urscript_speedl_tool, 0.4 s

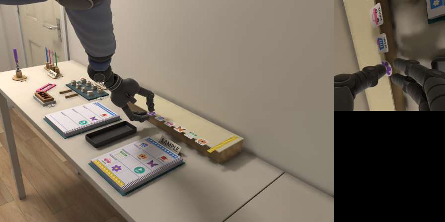R -49 514 1025, 57 72 39, -67 68 -30, 10, tips 0 -18 177, 15 15 178, -15 15 178. Camera 530, 2 44 90, 100 -5 0

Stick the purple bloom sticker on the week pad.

speedl(in_tool([0.004, -0.012, -0.001, 0.00, 0.00, 0.00]), a=5)
rq_move(237)
set_thumb([0.000, 0.000, 0.000])
set_index([0.000, 0.000, 0.000])
set_middle([0.000, 0.000, 0.000])
